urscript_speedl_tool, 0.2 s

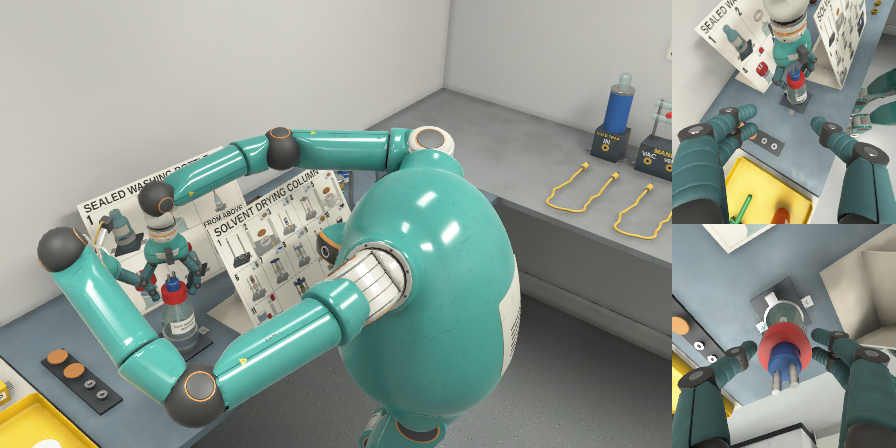R -353 984 1211, 1 100 0, 92 -1 40, 59, tips 0 -39 145, 12 38 147, -12 38 146. L -402 806 1036, 5 73 68, 95 18 -26, 59, tips 0 39 145, 12 -37 146, -12 -37 146. Base. Camera 1145, 0 56 83, 100 0 0

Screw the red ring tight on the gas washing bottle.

speedl(in_tool([0.002, 0.001, -0.001, -0.01, 0.00, -2.08]), a=5) # right
rq_move(133) # right
set_thumb([0.000, 0.000, 0.000]) # right
set_index([0.000, 0.000, 0.000]) # right
set_middle([0.000, 0.000, 0.000]) # right
speedl(in_tool([0.000, 0.000, 0.000, 0.00, 0.00, 0.00]), a=5) # left
rq_move(135) # left
set_thumb([0.000, 0.000, 0.000]) # left
set_index([0.000, 0.000, 0.000]) # left
set_middle([0.000, 0.000, 0.000]) # left
set_base([0.000, 0.000, 0.00])
